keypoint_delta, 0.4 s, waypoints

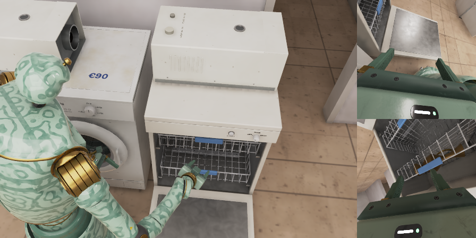R 105 1298 792, 41 50 76, -79 -21 57, 70. L -315 1397 811, 74 61 -28, -22 -17 -96, 110. Camera 1420, 0 77 64, 100 -1 0

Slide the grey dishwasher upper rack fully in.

done
